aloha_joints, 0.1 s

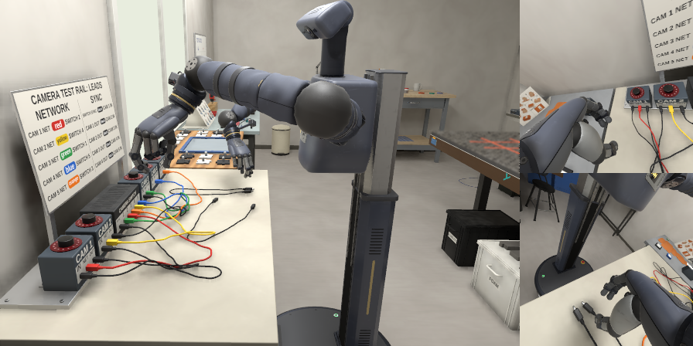R joints 97 74 -118 122 -60 65 98, 313 -250 86, -6 -3 -100, -45 89 0, 34, tips 15 22 124, 24 71 125, 6 71 125, -10 41 66, -21 39 59. L joints 130 72 -113 120 -109 87 -98, 495 361 301, 5 -6 -100, -82 -58 0, 33, tips 15 -22 124, 23 -71 125, 6 -71 125, -10 -40 66, -21 -39 59. Torso joints 680. Base. Camera 280 1162 544, -2 -95 -31, -100 1 1
[2.265, 1.260, -1.979, 2.092, -1.899, 1.521, -1.716, 0.35, 0.015, -0.022, 0.124, 0.023, -0.071, 0.125, 0.006, -0.071, 0.125, -0.010, -0.040, 0.066, -0.021, -0.039, 0.059, 1.693, 1.290, -2.061, 2.122, -1.052, 1.130, 1.715, 0.35, 0.015, 0.022, 0.124, 0.024, 0.071, 0.125, 0.006, 0.071, 0.125, -0.010, 0.041, 0.066, -0.021, 0.039, 0.059, 0.680, 0.000, 0.000, 0.000]

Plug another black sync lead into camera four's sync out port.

[2.264, 1.258, -1.980, 2.090, -1.900, 1.520, -1.717, 0.35, 0.015, -0.022, 0.125, 0.024, -0.070, 0.125, 0.006, -0.071, 0.125, -0.010, -0.040, 0.066, -0.021, -0.040, 0.058, 1.644, 1.321, -2.082, 2.142, -1.105, 1.009, 1.804, 0.35, 0.014, 0.023, 0.124, 0.024, 0.071, 0.125, 0.006, 0.071, 0.125, -0.010, 0.041, 0.065, -0.022, 0.040, 0.059, 0.680, 0.000, 0.000, 0.000]
